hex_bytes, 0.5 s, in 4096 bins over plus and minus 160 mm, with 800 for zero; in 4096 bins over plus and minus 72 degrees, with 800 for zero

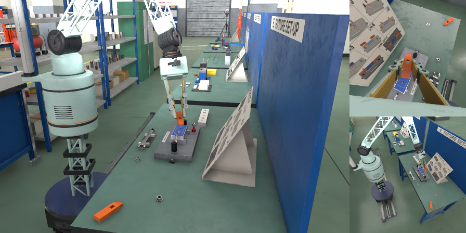R 17 413 1162, 12 87 -48, -99 7 -12, 27. Base. Camera 586, 0 35 94, 100 0 0

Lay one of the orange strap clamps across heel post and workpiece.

3256A95B36F38D190DE0B800800800
